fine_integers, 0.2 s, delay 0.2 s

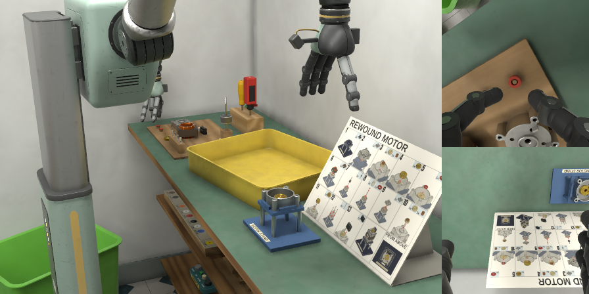R 361 -558 1228, 0 0 -100, 0 100 0, 126, tips 0 -75 145, 23 74 147, 0 74 147, -23 74 147. L 383 719 865, 1 -1 -100, 63 78 0, 26, tips 0 22 145, 23 -101 130, 0 -21 146, -23 -100 131. Base. Camera -323 -1551 1528, 38 87 -32, 91 -41 -3
36142,-55844,122764,-9,-31397,-11,12610,0,-7531,14509,2303,7363,14674,0,7363,14674,-2303,7363,14674,38277,71934,86460,10426,29511,-26,2551,0,2241,14487,2303,-10139,13034,0,-2079,14645,-2303,-10020,13136,0,0,0

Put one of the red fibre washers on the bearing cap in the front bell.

36188,-55865,122754,-6,-31398,-20,12610,0,-7528,14510,2303,7360,14675,0,7360,14675,-2303,7360,14675,38320,71807,83743,10424,29520,-25,2560,0,2179,14451,2303,-10319,12935,0,-2066,14624,-2303,-10324,12837,1,11,3
